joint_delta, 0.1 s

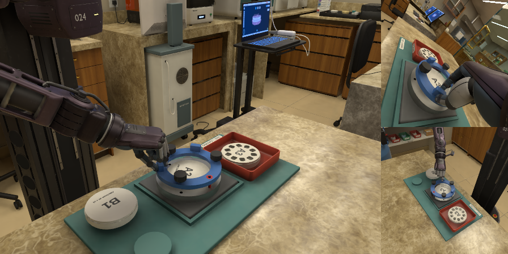R joints 64 74 -106 111 -25 -7 96, 441 -222 80, 25 20 -95, 76 57 32, 2, tips 13 28 104, 14 48 105, 5 38 53, -9 36 47, -18 35 43. Torso joints 780. Base. Camera 699 -678 427, -34 82 -45, 92 39 0

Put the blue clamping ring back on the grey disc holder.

R453503554490469525510498t503516494i503483492m500500500r500499500l500500500 B500500500
